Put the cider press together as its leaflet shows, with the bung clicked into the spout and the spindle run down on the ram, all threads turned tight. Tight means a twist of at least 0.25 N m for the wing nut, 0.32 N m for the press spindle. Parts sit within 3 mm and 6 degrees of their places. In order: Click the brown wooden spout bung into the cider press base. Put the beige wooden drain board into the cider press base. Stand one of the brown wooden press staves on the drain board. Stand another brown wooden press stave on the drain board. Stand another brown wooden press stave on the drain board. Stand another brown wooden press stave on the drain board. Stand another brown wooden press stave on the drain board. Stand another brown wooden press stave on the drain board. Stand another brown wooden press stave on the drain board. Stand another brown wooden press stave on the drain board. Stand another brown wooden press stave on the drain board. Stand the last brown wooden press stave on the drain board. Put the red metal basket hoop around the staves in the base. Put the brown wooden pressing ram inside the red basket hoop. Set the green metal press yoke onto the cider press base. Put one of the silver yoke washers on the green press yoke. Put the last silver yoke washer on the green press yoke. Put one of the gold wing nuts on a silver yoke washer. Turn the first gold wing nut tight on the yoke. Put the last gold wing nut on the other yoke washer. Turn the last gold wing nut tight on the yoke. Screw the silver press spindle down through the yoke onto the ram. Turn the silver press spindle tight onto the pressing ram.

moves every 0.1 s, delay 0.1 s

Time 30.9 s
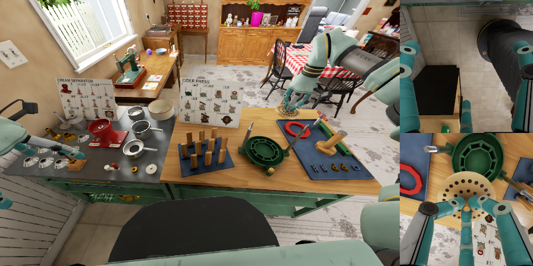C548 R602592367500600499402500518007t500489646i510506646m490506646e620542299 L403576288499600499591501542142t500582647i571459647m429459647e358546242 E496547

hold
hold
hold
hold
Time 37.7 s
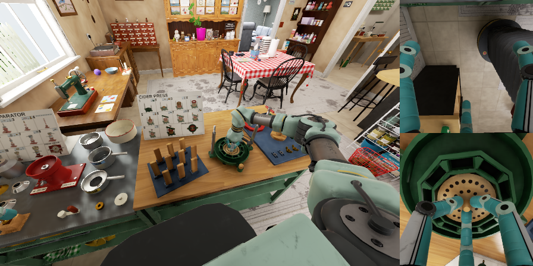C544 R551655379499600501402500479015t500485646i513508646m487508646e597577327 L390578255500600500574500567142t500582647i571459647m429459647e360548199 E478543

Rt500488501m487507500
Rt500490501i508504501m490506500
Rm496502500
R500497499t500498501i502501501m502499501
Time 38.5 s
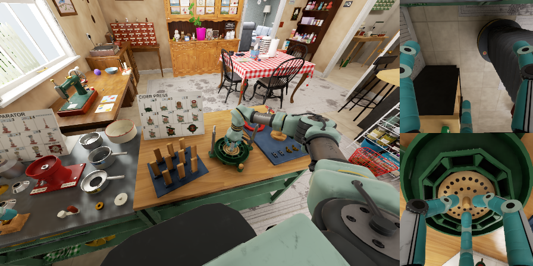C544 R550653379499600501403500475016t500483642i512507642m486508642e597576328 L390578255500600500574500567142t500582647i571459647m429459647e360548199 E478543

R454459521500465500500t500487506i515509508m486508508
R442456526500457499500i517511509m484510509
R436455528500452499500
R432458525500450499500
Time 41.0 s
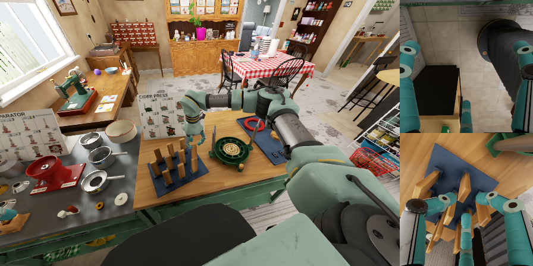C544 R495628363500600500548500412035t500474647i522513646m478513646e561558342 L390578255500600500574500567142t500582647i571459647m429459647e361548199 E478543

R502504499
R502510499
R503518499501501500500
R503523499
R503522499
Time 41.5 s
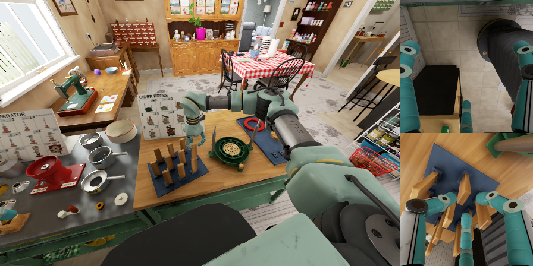C544 R496631364500600500548500412035t500474647i522513646m478513646e562559342 L390578255500600500574500567142t500582647i571459647m429459647e361548199 E478543

R502517500
hold
R501503499
R501500499
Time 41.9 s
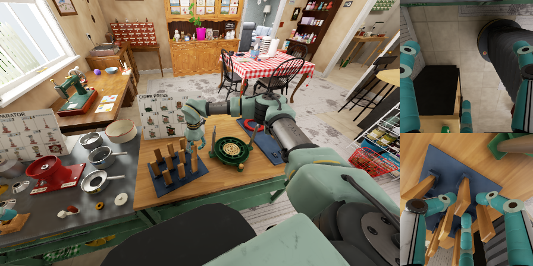C544 R496638364500600500547500412035t500474647i522513646m478513646e561563341 L390578255500600500574500567142t500582647i571459647m429459647e361548198 E478543

hold
hold
Rt500509500i494497501m506497501
hold
Ri494497501m506497501
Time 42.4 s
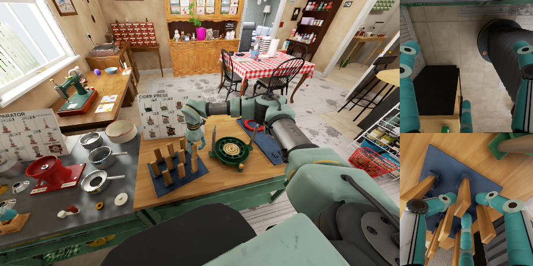C544 R496638364500600501547500412033t500476647i521512647m479512647e561564341 L390578255500600500574500567142t500582647i571459647m429459647e361548199 E478543

Ri494496501m506497501
Ri494496501m506497501
Ri493496499m507496499
Ri492495498m508494497
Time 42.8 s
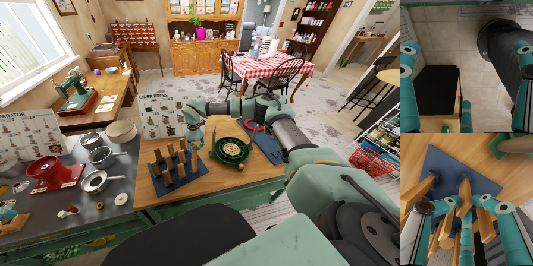C544 R496638364500600501547500412018t500482647i514509649m486509649e561564341 L390578255500600500574500567142t500582647i571459647m429459647e361548199 E478543

Rt500501499i492494497m508493497
Rt500503498i492493497m508493497
Rt500505497i492492495m508492496
Rt500508496i493492495m508492495
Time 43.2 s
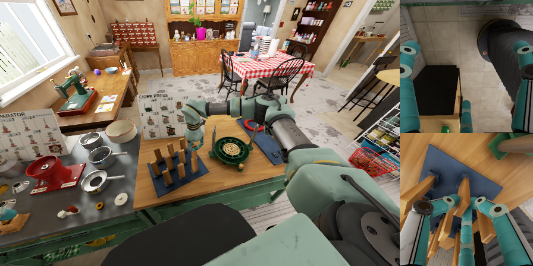C544 R496638364500600501547500412009t500480647i507505647m493505647e561564341 L390578255500600500574500567142t500582647i571459647m429459647e361548199 E478543

Rt500511496
hold
hold
R501495499
R501489499
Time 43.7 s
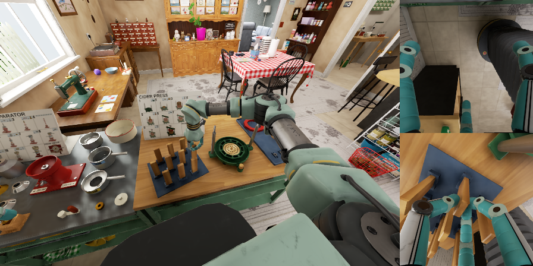C544 R496638364500600501547500412007t500480647i507503647m494503647e561564341 L390578255500600500574500567142t500582647i571459647m429459647e361548199 E478543

R501480499
R502472501
R504466507500501500500
R508466516499502500500
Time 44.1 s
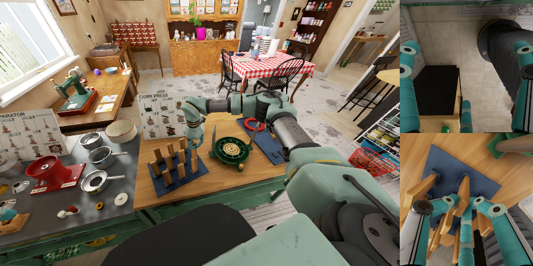C544 R496633364500600501547500412007t500480647i507503647m494503647e562561341 L390578255500600500574500567142t500582647i571459647m429459647e361548198 E478543

R515470530499504500500
R523476542500506500500
R536483547500508500500
R547489546501509500500
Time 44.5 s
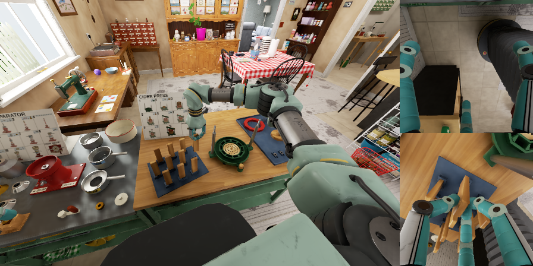C544 R499624370500600500545500410007t500480647i507503647m494503647e563554342 L390578255500600500574500567142t500582647i571459647m429459647e361548199 E478543

R559495538500509500500
R566498529501509500500
R572500521500509500500
R573501515501509500500
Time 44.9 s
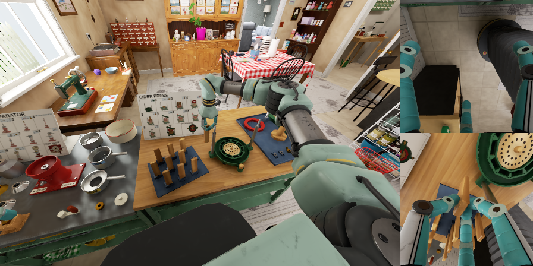C544 R516621385500600500534500406007t500480647i507503647m494503647e570553340 L390578255500600500574500567142t500582647i571459647m429459647e361548198 E478543

R571502511500508500500
R564503508501507500500
R550502505500506500500
R535502503
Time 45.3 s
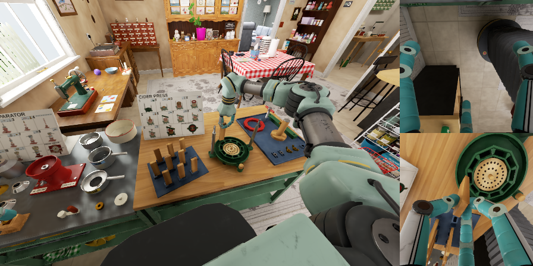C544 R539622390500600500525500403007t500480647i507503647m494503647e584553336 L390578255500600500574500567142t500582647i571459647m429459647e360548198 E478543

R519500501
hold
hold
hold
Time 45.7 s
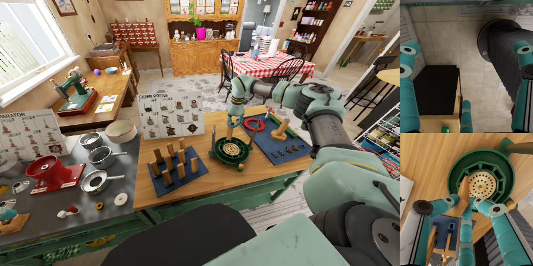C544 R548623391500600500522500402007t500480647i507503647m494503647e589554334 L390578255500600500574500567142t500582647i571459647m429459647e360548199 E478543

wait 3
R500499498
R499499498
hold
hold
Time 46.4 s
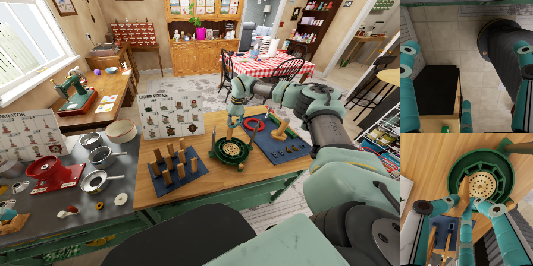C544 R548623391500600500522500402007t500480647i507503647m494503647e589554334 L390578255500600500574500567142t500582647i571459647m429459647e360548199 E478543

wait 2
R501500499501501500500
R501502499
R501506499502501501500
R501508500503500501500
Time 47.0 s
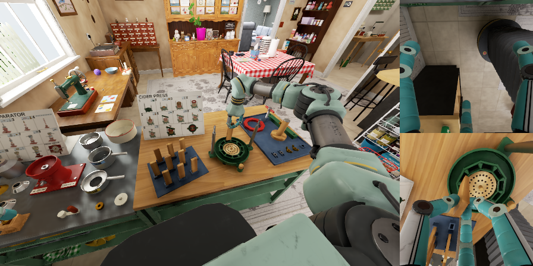C544 R548623391500600501521501402007t500480647i507503647m494503647e589554334 L390578255500600500574500567142t500582647i571459647m429459647e360548198 E478543

R501510499
R501511499
R501512499
R500514499
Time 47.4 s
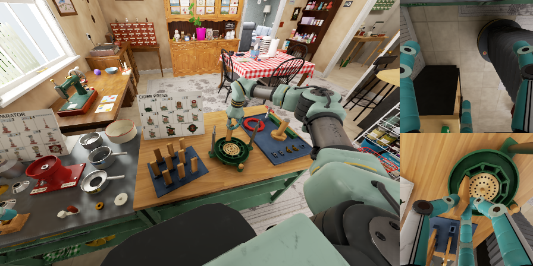C544 R548626391499600503521503402007t500480647i507503647m494503647e590556333 L390578255500600500574500567142t500582647i571459647m429459647e360548199 E478543

R500513499
R500511499
R501506499
hold
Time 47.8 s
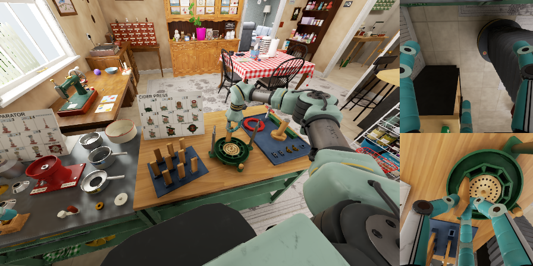C544 R548631391499600503521503402007t500480647i507503647m494503647e590559334 L390578255500600500574500567142t500582647i571459647m429459647e360548198 E478543

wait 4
R500500499
hold
hold
R501500499t500502500i500501500m500501500
R501499499t500499500i499500500m501500500
R501496499t500499500i501500500m499500500
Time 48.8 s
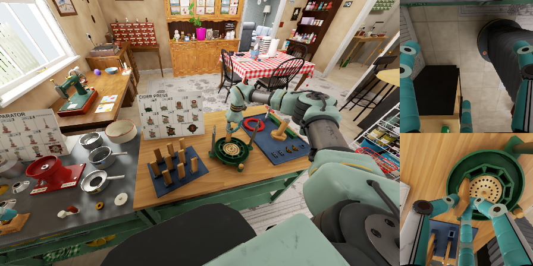C544 R548632392499600503521503402009t500479648i507504647m493504647e590559334 L390578255500600500574500567142t500582647i571459647m429459647e360548199 E478543

R500490498t500498500i502500500m498500500
R495477497t500497499i503501499m496501499
R488464495500499500500t500493499i511506499m489506499
R476452491500497500500t500491499i514508500m485509500
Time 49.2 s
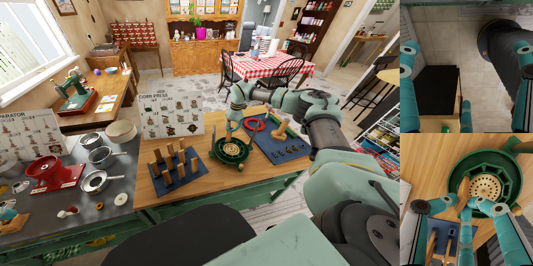C544 R547628391499600503521503402014t500476647i509505647m491505647e590558333 L390578255500600500574500567142t500582647i571459647m429459647e360548198 E478543

R466444487499496500500t500496499m488507500
R458439484499495500500t500501500
R454438482499494500500t500504500
R452441479499494500500
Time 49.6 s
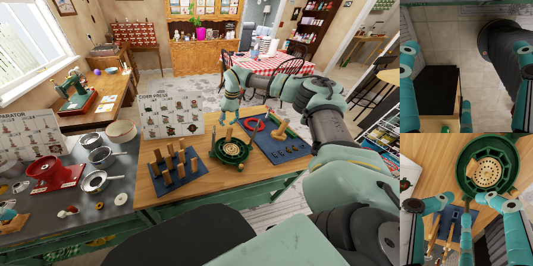C544 R536610387499600503525503403037t500471647i522512647m478513647e587549335 L390578255500600500574500567142t500582647i571459647m429459647e360548199 E478543

R450448475499494500500t500502500
R449461467499494499500 L501499499
R448476459499493499500
R451496452499493500500
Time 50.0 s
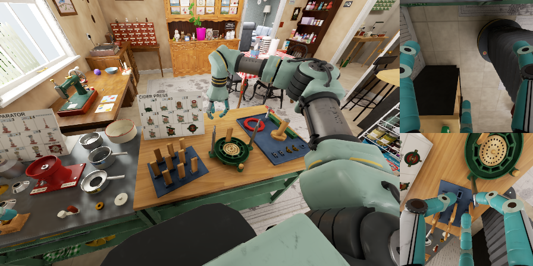C544 R520594379500600502532502405036t500474647i523513647m477513647e579539337 L390578255500600500574500567142t500582647i571459647m429459647e360548199 E478543

R456514449499494500500
R465534449499494500500
R472547450499494500500
R479556452499494500500
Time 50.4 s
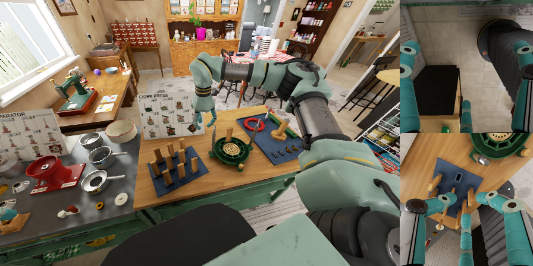C544 R505600363500600501539501408036t500474647i523513647m477513647e572540339 L390578255500600500574500567142t500582647i571459647m429459647e361548199 E478543

R481559453499494501500
R484557457499494501500
R486551463499495501500
R491539474
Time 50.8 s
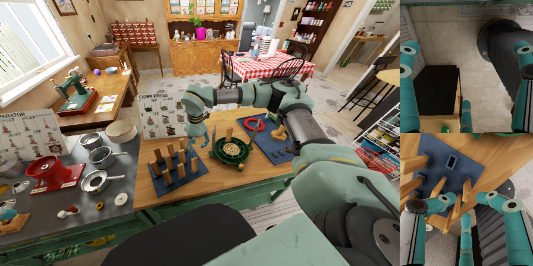C544 R498619348500600500546500411036t500474647i523513647m477513647e568551341 L390578255500600500574500567142t500582647i571459647m429459647e360548199 E478543

R495526483500498500500
R499514492
hold
R501501499
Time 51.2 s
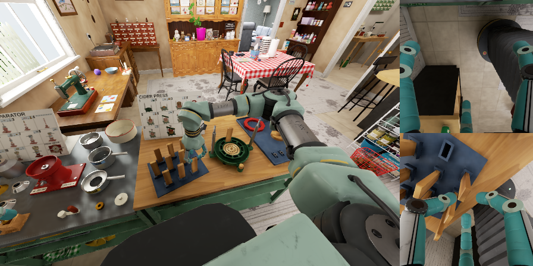C544 R496628342501600500548500412036t500474647i523513647m477513647e566559341 L390578255500600500574500567142t500582647i571459647m429459647e361548199 E478543

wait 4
R502498500
hold
hold
R503504500
R504509500
R504518500
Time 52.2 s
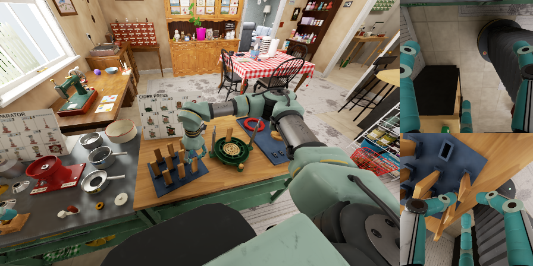C544 R496628343500600500548500412036t500474647i523513647m477513647e566559341 L390578255500600500574500567142t500582647i571459647m429459647e360548199 E478543

R504522500
R503522500
R502517500
R501509500
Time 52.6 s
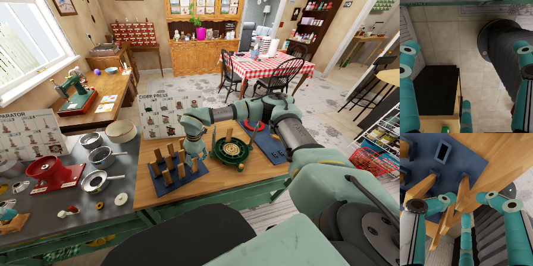C544 R497635343501600500548500412036t500474647i523513647m477513647e566563341 L390578255500600500574500567142t500582647i571459647m429459647e360548199 E478543

hold
R501500499
hold
hold
Rt500509500i494497501m506497501
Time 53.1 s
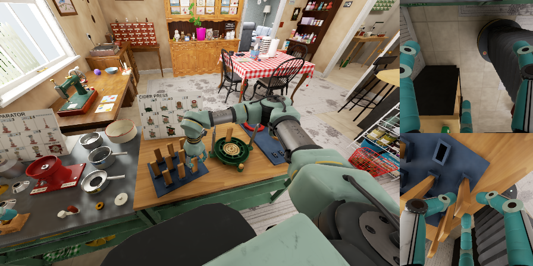C544 R497638343501600500548500412036t500474647i523513647m477513647e566565341 L390578255500600500574500567142t500582647i571459647m429459647e361548199 E478543

hold
Ri494497501m506497501
Ri494497501m506497501
Ri493496500m506497501
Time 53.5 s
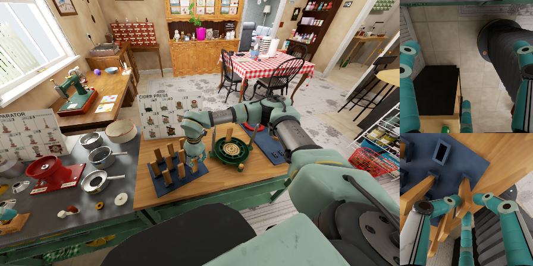C544 R497638343500600500548500412023t500482647i517510648m482510648e566565341 L390578255500600500574500567142t500582647i571459647m429459647e360548199 E478543

Ri492495498m507496499
Ri490494497m508495498
Rt500502499i490493495m509494497
Rt500503498i490493494m508493496
